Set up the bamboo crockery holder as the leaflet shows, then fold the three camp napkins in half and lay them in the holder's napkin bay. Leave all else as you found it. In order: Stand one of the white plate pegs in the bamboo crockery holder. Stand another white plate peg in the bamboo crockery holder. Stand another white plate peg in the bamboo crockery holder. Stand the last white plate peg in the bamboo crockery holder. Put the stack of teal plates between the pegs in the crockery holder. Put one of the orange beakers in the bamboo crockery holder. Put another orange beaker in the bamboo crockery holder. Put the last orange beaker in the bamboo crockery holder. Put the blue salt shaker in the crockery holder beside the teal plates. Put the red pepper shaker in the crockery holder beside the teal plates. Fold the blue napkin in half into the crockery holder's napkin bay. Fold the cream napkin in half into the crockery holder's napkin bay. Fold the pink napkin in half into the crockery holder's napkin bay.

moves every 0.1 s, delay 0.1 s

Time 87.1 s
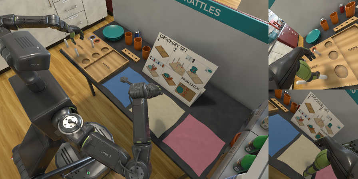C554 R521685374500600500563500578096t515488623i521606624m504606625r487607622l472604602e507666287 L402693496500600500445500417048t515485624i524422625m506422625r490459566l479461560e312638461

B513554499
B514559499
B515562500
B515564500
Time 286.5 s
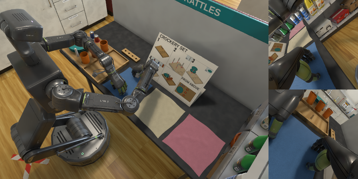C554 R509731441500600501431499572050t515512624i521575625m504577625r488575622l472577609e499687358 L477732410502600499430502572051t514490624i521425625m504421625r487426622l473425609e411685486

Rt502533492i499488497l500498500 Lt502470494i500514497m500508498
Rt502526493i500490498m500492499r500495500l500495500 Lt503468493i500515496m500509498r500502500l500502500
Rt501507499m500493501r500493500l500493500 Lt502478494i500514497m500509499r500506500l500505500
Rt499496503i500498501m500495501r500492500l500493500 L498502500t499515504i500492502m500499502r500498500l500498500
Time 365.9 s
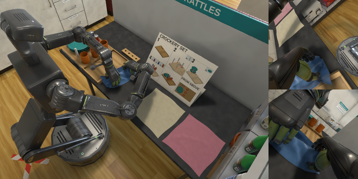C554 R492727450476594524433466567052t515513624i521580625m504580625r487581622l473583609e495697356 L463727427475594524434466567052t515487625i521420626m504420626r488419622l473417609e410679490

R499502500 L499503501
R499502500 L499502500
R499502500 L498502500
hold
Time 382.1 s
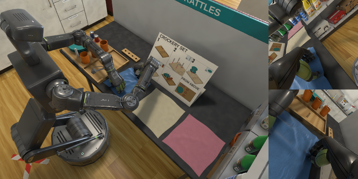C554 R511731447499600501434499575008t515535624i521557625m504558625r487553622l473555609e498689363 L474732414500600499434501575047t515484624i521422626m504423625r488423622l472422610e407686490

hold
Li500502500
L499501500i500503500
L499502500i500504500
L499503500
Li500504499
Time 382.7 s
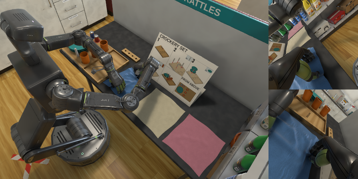C554 R511731447500600501434499575008t515535624i521557625m504558625r487553622l473555609e498689363 L474732414501600499434501575047t515484624i521422626m504424625r488423622l472422610e407686490

L498503501t500498500
Li500504499
hold
Lt501498500i500500501
Li500499501
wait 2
Rt500503500i500498500m500499500 Lt500494500i500505500m500505500r500506500l500504500
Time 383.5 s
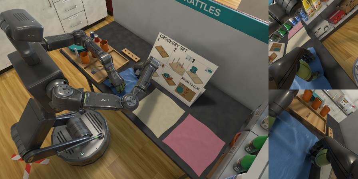C554 R511731447500600501434499575008t515535624i521557625m504558625r487553622l473555609e498689363 L474732414501600499434501575044t515483624i521425625m504423625r488423622l472422610e407686490

Rt500507498i500496498m500497499 Lt500495500
Rt501510497i500494498r500499500l500499500 Lr500506500
Rt501509497m500497499 Lt500499500i500506500m500505500r500506500l501504500
Li500501500m500505500r500506500l501504500
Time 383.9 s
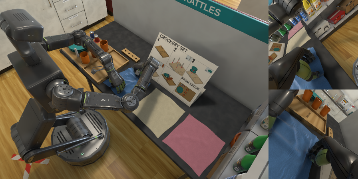C554 R511731447500600501434499575000t516540623i521554624m504556624r487552622l473554609e498689363 L474732414501600499434501575041t515483625i521426626m504428625r488430622l472425610e407686490

Rr500499500l500499500 Lr500506500l500504500
Lm500505500r500506500l500504500
Rm500498500 Lm500505500r500506500l500505500
Lr500506500l500505500
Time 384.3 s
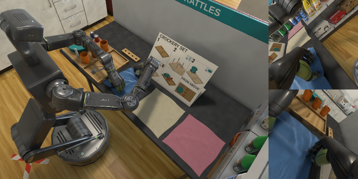C554 R511731447500600501434499575000t516540623i521554625m504555624r487551622l473553609e498689363 L474732414501600499434501575037t515483625i521426626m504435625r488438622l472431610e407686490

Ri499496499 Lm500505500r500506499l500506500
Rt500506498 Lm500505500r500506499l500506500
R499500500r500499500l500499500 Lm500505500r500506500l500506500
Lm500505500l500506500
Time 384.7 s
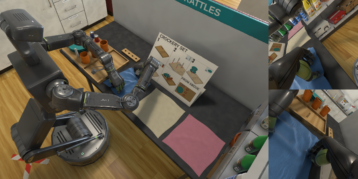C554 R511731446500600501434499575000t515540623i521554625m504554625r487551622l473553609e498689363 L474732414501600499434501575035t515483625i521426626m504441625r487446621l472439610e407686490

Rt501507498m500498499 Lm500505500r500505500l500506500
Lm500505500r500506500l500506500
Lt500495500i500501500m500501500r500501500l500503500
Ri500495498 Lt501490499i500504499m500502499r500491500l501495499
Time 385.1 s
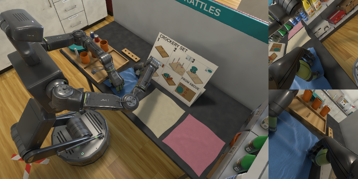C554 R511731446499600501434499575000t515540623i521554625m504554625r487550622l473552609e498689363 L474732414501600499434502575032t515482625i521427626m504444626r487451622l472446610e407686490

Lt501486498i500506499m500503499
Lt501484498i500507499m500504499r500493500l500495500
Lt501486498m500504499r500499500l500499500
Lt501492499i500505500m500505499r500502500l500502500
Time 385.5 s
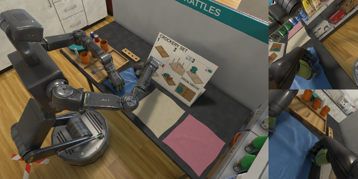C554 R511731446499600501434499575000t515540623i521554625m504554625r487550622l473552609e498689363 L474732414501600499434501575014t516468623i521433625m504445625r487442622l472440609e408686490

Lt500495499i500505499m500505499r500503500l500504500
Li500505499m500505499r500503500
Lt500497499i500506499m500504499r500503500l500503500
Lm501504499
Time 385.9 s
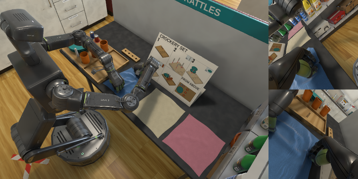C554 R511731447500600501434499575000t515540623i521554625m504554625r487550622l473552609e498689363 L474732414501600499434502575006t516464622i521438624m504448625r487446622l472444609e407686490

Lt500497499m501505499r500502500l500502500
Li500501500
Lt500497500i500501500r500502500
Li500502500m500504499l500501500
Lt500497500m500505499l500501500
Lt500497499i500502500r500502500l500502500
Lt500496499i500502500m500506499l500502500
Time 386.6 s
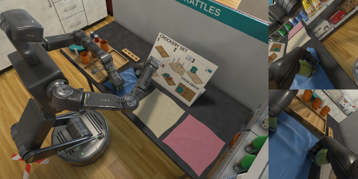C554 R511731446500600501434499575000t515540623i521554625m504554625r487550622l473552609e498689363 L474732414501600499434502575000t516461622i521442624m504451625r487450622l472448609e407686490

Lr500502500
Lt500496499l500502500
Li500501500m501505498r500502500
Li500501500
hold
Lt499497499
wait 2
R499498500 L498502502
R499497500 L498500502
R498495500 L498498502
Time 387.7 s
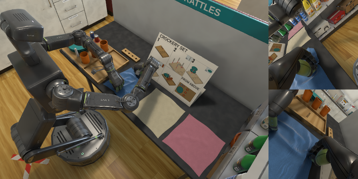C554 R511731446499600501434499575000t515540623i521554625m504554625r487550622l473552609e498689363 L474732414501600499434501575000t517460622i521443624m504452625r487452622l472449609e408686490

R498493500 L498496501
R499492500 L498493501l501501500
R499492500 L499491500
R498490500 L499490500
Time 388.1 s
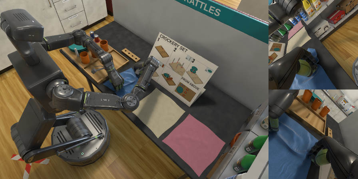C554 R511728446500600501434499575000t515540623i521554625m504554625r487550622l473552609e498688363 L474730415500600499434501575000t517460622i521443624m504452625r487452622l472450609e408684490

R498489500 L499489500
R499489500 L499488500
R499489500 L499488500
R498489500 L499488500i500501499
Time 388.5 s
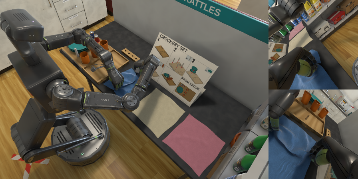C554 R511724446500600501434499575000t515540623i521554625m504554625r487550622l473552609e498687363 L474726414500600499434501575000t517459622i521443624m504453625r487452622l473450609e408682490

R498489500 L498489500
R499489500 L498489500i500501500
R499488500 L499489500
R498489500 L499488500
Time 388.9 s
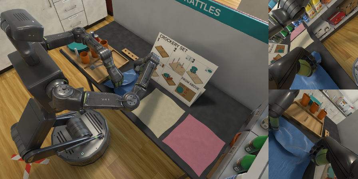C554 R511720446500600501434499575000t515540623i521554625m504554625r487550622l473552609e499685363 L474721415500600499434501575000t517459622i521444624m504453625r487452622l473450609e409680491

R498489500 L499489500t499497499
R499490500 L499491500
R499491500 L499492500
R499493500 L499492500
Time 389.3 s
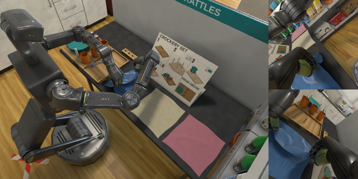C554 R511716446500600501434499575000t515540623i521554625m504554625r487550622l473552609e499683364 L474717414500600499434501575000t517459622i521444624m504453625r487452622l473450609e409678490

R498494500 L499493500
R498495500 L499495500
L498497500
R499498500
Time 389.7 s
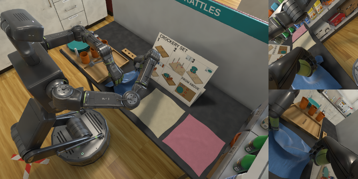C554 R510714446500600501434499575000t515540623i521554625m504554624r487550622l473552609e499683364 L474715414500600499434501575000t517459622i521444624m504453625r487452622l473450609e409677490

hold
hold
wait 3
R498496500 L499496500
R498494500 L499494501
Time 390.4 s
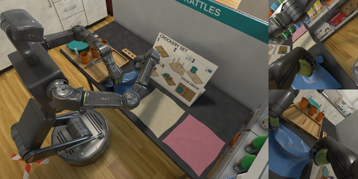C554 R510714446500600501434499575000t515541623i521554625m504554624r487550622l473552609e499683364 L474715414500600499434501575000t517459622i521444624m504453625r487452622l473450609e409677490

R498490501 L498491501
R498488502 L497489501
R498485502 L497485500
R497483502 L497482501
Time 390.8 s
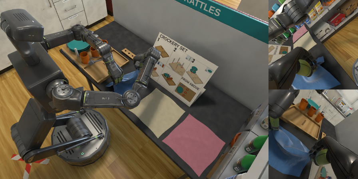C554 R510710447500600501434499575000t515541623i521554625m504553624r487550622l473552609e500681365 L474711415500600499433501575000t517459622i521444624m504453625r487452622l473450609e409675491

R497480502 L496480501
R496478503 L495479502e499486503
R494478505e501488506 L494478503
R492479507e501487507 L492479505
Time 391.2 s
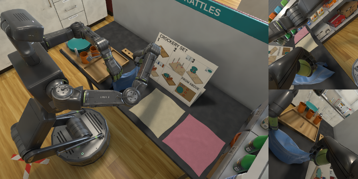C554 R509702448500600501434499575000t515541623i521554625m504553624r487550622l473552609e500677367 L473703415500600499433501575000t517459622i521444624m504453625r487452622l473450609e409669492

R490481510 L490481507
R488484512500499500500 L488484509500499500500
R486486513500498500500 L487486511500498500500
R484488513500498500500 L485489512500498500500
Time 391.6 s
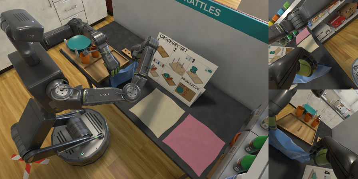C554 R505695452500600501433499574000t515541623i521554625m504553624r487550622l473552609e500673371 L469696419500600499433501574000t517459622i521444624m504453625r487452622l473450609e406666496

R483490514500498500500 L485491512
R484492515500498500500 L485492512500498500500
R483494515500498500500 L485493512
R483494515500498499500 L484494513501498500500
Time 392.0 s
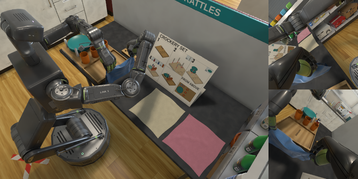C554 R499692458499600501431499572000t515541623i521554625m504553624r487550622l473552609e499672377 L463692424501600499431501572000t517459622i521444624m504453625r487452622l473450609e400665500

R483495516500498499500 L484496514
R483496516 L484496514
R483497516 L483497514500499501500
R483498516500500500500 L483498514
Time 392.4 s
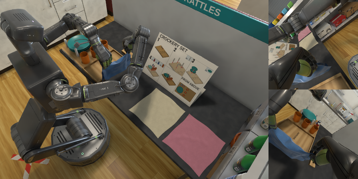C554 R492690465500600500429500571000t515541623i521554625m504553624r487550622l473552609e497671383 L456691430501600500430500571000t517459622i521444624m504453625r487452622l473450609e394664505

R483499516 L483500514500500500500
R484501515e496496513 L484502514
R486501513 L485502513
R488501512 L487501512e483500509
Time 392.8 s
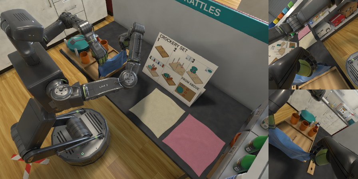C554 R486690471500600500429500571000t515541623i521554625m504553624r487550622l473552609e495670388 L450691435501600500429500571000t517459622i521444624m504453625r487452622l473450609e388666509

R489501510 L489501510e485499508
R491501508 L491501508e489503505
R493501505 L493501505e493504503
R495499503 L495499503
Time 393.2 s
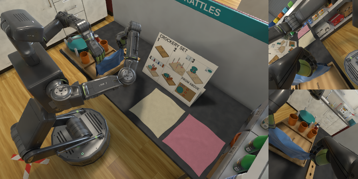C554 R481691476500600500429500571000t515541623i521554625m504553624r487550622l473552609e493669392 L445692440500600500429500571000t517459622i521444624m504453625r487452622l473450609e381667512

R497500501 L497500501
L499500500
hold
hold
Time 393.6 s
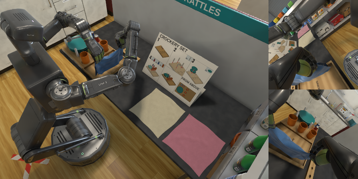C554 R480691477500600500429500571000t515541623i521554625m504553624r487550622l473552609e493670392 L444692441500600500429500571000t517459622i521444624m504453625r487452622l473450609e380667513

hold
hold
hold
hold
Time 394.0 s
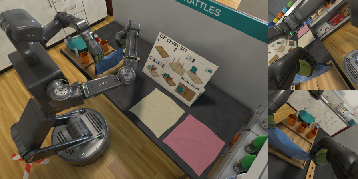C554 R480691476500600500429500571000t515541623i521554625m504553624r487550622l473552609e493670392 L444692441500600500429500571000t517459622i521444624m504453625r487452622l473450609e380667513

hold
hold
R497499502 L498499501
R495499504 L495499503
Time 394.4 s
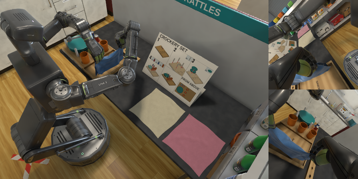C554 R480691477500600500429500571000t515541623i521554625m504553624r487550622l473552609e493670392 L444692441500600500429500571000t517459622i521444624m504453625r487452622l473450609e380667513

R492499507 L492499506
R491499509 L490499509
R488499512 L488499511
R486498513 L486499513
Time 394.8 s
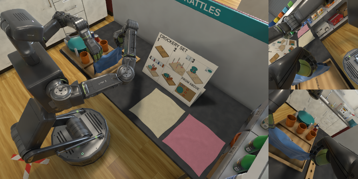C554 R476691481500600500429500571000t515541623i521554625m504553624r487550622l473552609e491669396 L440692445500600500429500571000t517459622i521444624m504453625r487452622l473450609e374668515

R485498514 L485499514
R485499514 L485499514
R485500514 L485499514
R486500514 L485500514
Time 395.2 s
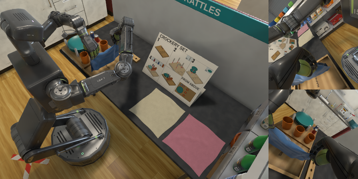C554 R470691487500600500429500571000t515541623i521554625m504553624r487550622l473552609e487668402 L434692451501600500429501571000t517459622i521444624m504453625r487452622l473450609e365669517

R486501514 L485501514
R486501514 L485501513
R486502514 L486502513
R486503513 L486503513
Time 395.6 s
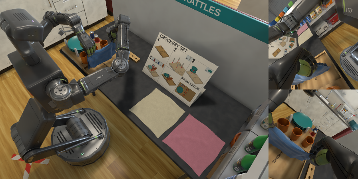C554 R464692494500600500429500571000t515541623i521554625m504553624r487550622l473552609e483668408 L428693458501600500429500570000t517459622i521444624m504453625r487452622l473450609e355671518

R486505512 L486505512
R487507511 L488507511
R492511507 L492511507
R498515501 L498514501e493503499
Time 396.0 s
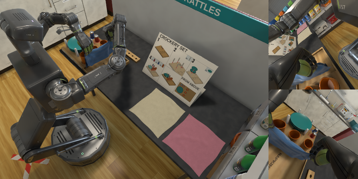C554 R458696499500600500429500571000t515541623i521554625m504553624r487550622l473552609e479669412 L423697463501600500429501570000t517459622i521444624m504453625r487452622l473450609e346673518

R504515494 L504515494
R509513489 L509513489
R511512486 L511513487501501501500
R511511486 L512512487
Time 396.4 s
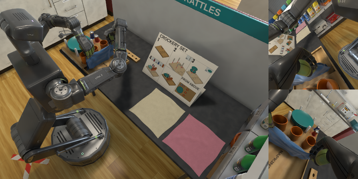C554 R461702496500600500429500571000t515541623i521554625m504553624r487550622l473552609e482674408 L426703460500600500430500571000t517459622i521444624m504453625r487452622l473450609e350675518

R511512487501499501500e509508487 L511512488501500501500
R511513488502500502500 L510513488502499501500
R510513488502500502500 L510513488502500501500
R510513487501500502500 L511513488502500502500
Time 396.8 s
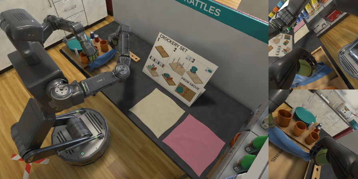C554 R466708491498600502429497571000t515541623i521554625m504553624r487550622l473552609e486678402 L430709455498600502430497571000t517459622i521444624m504453625r487452622l473450609e358678517

R510513488502500502500 L511513488502500502500
R510513488502500502500 L510513488502500502500
R510513488502500502500 L510513488502500501500
R510513487502500502500 L510514488502500501500
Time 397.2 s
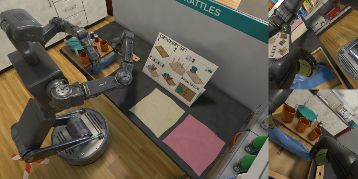C554 R471714487495600505429493570000t515541623i521554625m504553624r487550622l473552609e489684396 L435715451495600505430493571000t517459622i521444624m504453625r487452622l473450609e367680515

R510514487502500502500 L510514488502500501500
R510513488502500502500 L510513488502500502500
R509511490502500502500 L509511489502500502500
R508510491 L508510491502500501500
